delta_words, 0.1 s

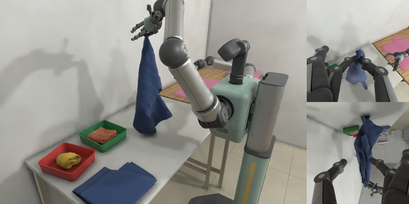R 190 475 1469, -73 30 -62, 64 0 -76, 55, tips 0 -37 145, 23 102 129, 0 35 146, -23 103 129. L -35 135 1208, -31 56 77, 93 0 38, 0, tips 0 10 146, 23 -78 145, 0 -8 148, -23 -85 143. Base. Camera 764, 0 41 91, 100 0 0

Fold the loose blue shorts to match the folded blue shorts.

R right 3 up 3 near 1 tipnear 1 ccw 2 tipleft 2 close 1t500501500i500501499m500500500r500500501 L left 3 up 19 tipaway 3 cw 2 tipleft 2t500472484i500499500m500541471r500496498 B500500500
